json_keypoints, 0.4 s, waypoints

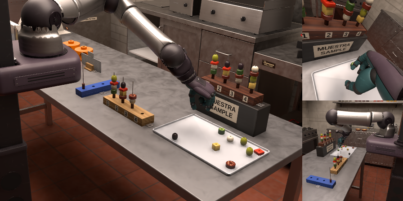R 546 -204 94, 14 16 -98, 75 -67 -1, 20, tips 15 23 124, 15 71 126, 7 44 74, -10 41 66, -22 39 59. Base. Camera -319 -1090 657, 54 74 -41, 82 -57 5
{"arm": {"points": [529.9, -223.7, 211.7, 531.5, -191.1, 94.5, 561.0, -217.5, 94.3], "thumb": [15.1, 22.8, 124.4], "index": [15.5, 71.1, 125.7], "middle": [6.6, 43.9, 73.8], "ring": [-10.0, 40.7, 65.8], "little": [-21.7, 39.5, 59.2]}, "base": [0.0, 0.0, 0.000]}

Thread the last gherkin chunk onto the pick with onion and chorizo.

{"arm": {"points": [573.6, -279.8, 180.5, 582.3, -249.7, 63.0, 605.6, -281.7, 63.2], "thumb": [15.8, 22.6, 124.4], "index": [15.4, 71.0, 125.7], "middle": [6.6, 44.0, 73.4], "ring": [-10.0, 40.6, 65.3], "little": [-21.5, 39.5, 59.2]}, "base": [-0.1, 0.1, 0.000]}
